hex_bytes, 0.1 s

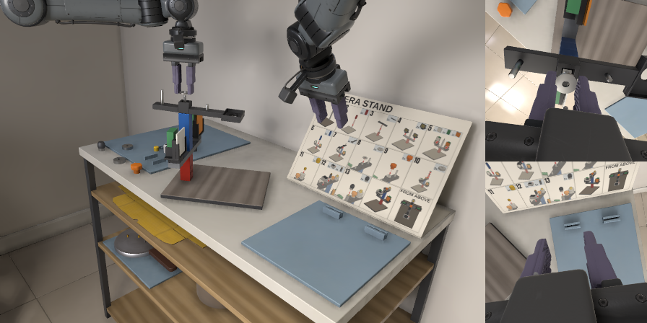R 206 234 811, 38 85 37, 69 0 -72, 43. L -148 228 1017, 0 100 0, 99 0 -16, 25. Base. Camera 511, 2 39 92, 100 -4 0

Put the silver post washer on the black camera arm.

8008008008008008008BA800801820800800800FFF800800800
